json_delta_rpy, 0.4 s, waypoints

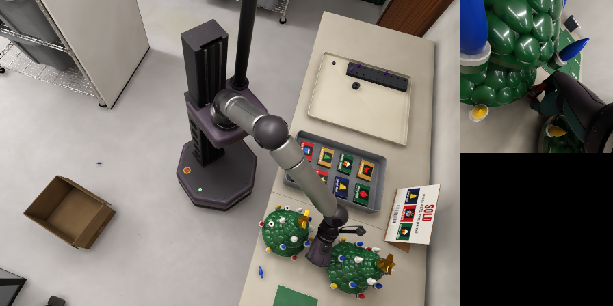R 709 -52 867, -3 0 -100, 70 -72 -2, 1, tips 15 37 124, 16 60 125, 7 45 63, -10 42 57, -22 41 52. Base. Camera 553 -398 1953, -31 28 -91, 58 81 5

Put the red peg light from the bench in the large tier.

{"arm": {"position": {"x": -13.3, "y": -5.3, "z": 19.0}, "rotation": {"roll": -3.6, "pitch": 7.4, "yaw": -0.4}, "grip": 0.00, "thumb": {"thumb_x": 1.9, "thumb_y": 12.9, "thumb_z": -4.4}, "index": {"index_x": 2.9, "index_y": -13.7, "index_z": -4.9}, "middle": {"middle_x": 0.0, "middle_y": 0.0, "middle_z": -0.2}, "ring": {"ring_x": -1.0, "ring_y": 0.9, "ring_z": -1.0}, "little": {"little_x": 0.3, "little_y": 0.0, "little_z": -0.1}}, "base": {"forward": 0.5, "left": -0.4, "turn_left": 0.0}}
